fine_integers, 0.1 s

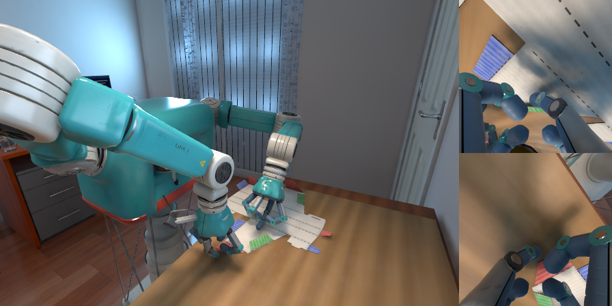R 369 -177 829, -2 4 -100, -1 100 4, 6, tips 0 0 123, 19 0 91, 0 19 91, -19 0 91. L 416 -42 829, -8 -49 -87, 13 86 -50, 6, tips 0 0 123, 19 0 91, 0 -19 91, -19 0 91. Base. Camera 615 -522 1220, -48 81 -34, 87 50 -3
36926,-17710,82853,130,-31177,-620,591,0,1,12311,1933,0,9083,0,1932,9099,-1942,0,9106,41639,-4245,82886,-2309,-29809,7953,604,0,20,12313,1921,0,9117,0,-1924,9102,-1921,0,9117,0,0,0

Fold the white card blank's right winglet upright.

36487,-16551,82614,-2198,-31366,-76,594,0,-42,12315,1986,0,9083,0,1980,9112,-1986,0,9083,41667,-4162,82743,-2308,-29809,7958,593,0,-4,12299,1940,0,9134,0,-1918,9144,-1940,0,9134,7,0,0
